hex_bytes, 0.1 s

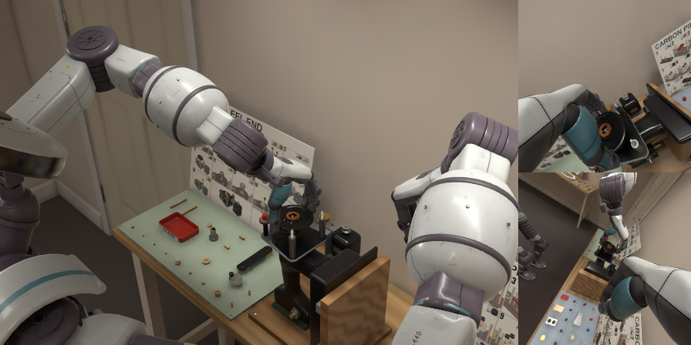R 255 769 895, 9 99 -14, -57 17 81, 0, tips 21 49 153, 25 66 155, 9 55 85. L 35 878 1136, 0 100 1, -72 1 -69, 85, tips 21 -4 153, 34 -109 155, 9 -108 155. Base. Camera 1948, -2 56 83, 100 4 0

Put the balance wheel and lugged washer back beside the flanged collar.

800800800800800800FFF8008008008008008008008008008007FE81A8008008006A1800800800800800800800800800800800800
